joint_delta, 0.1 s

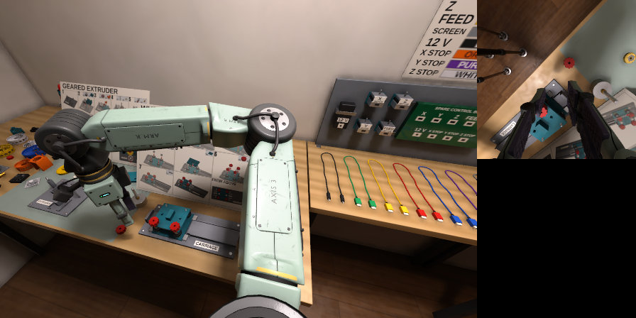R joints -1 106 -79 114 -70 94 -18, 433 373 98, 0 -1 -100, 71 71 -1, 36. Torso joints 605. Base. Camera 238 21 523, 73 18 -65, 24 -97 0

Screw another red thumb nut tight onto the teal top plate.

R464479499476477512339500 B500500500
